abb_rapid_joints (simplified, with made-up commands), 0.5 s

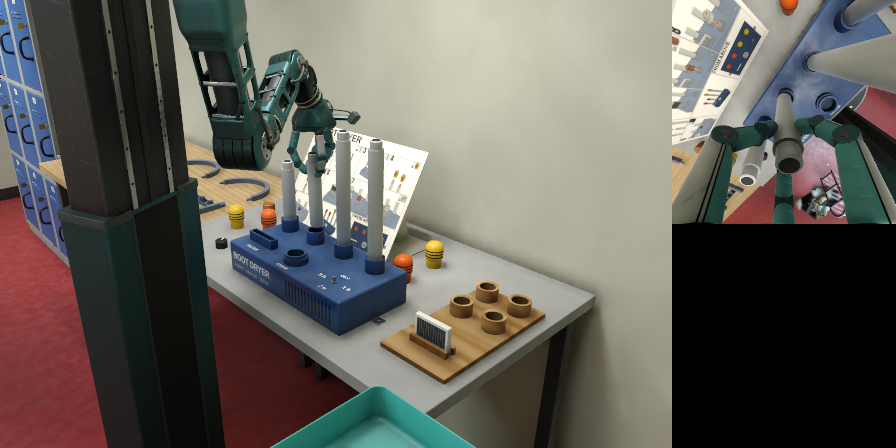R joints -102 11 107 -17 -82 -156, 28 409 261, 0 0 -100, -27 -96 0, 24, tips 0 -17 151, 20 11 151, -19 11 151. Torso joints 835. Base. Camera 653 -725 676, -41 82 -39, 89 45 -1
MoveAbsJ [-101.8,11.1,106.6,-17.4,-81.5,-155.9], v10, fine, tool0;
g_MoveTo 24.0;
Set_thumb [0.0,-16.7,150.8];
Set_index [19.7,11.4,151.0];
Set_middle [-18.6,10.7,151.1];
Set_torso [835.0];
Set_base [0.0,0.0,0.0];

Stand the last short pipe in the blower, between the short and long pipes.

MoveAbsJ [-101.3,10.8,105.7,-16.5,-81.1,-155.8], v20, fine, tool0;
g_MoveTo 26.7;
Set_thumb [0.0,15.7,128.4];
Set_index [-20.7,-12.3,115.7];
Set_middle [22.4,-11.3,115.1];
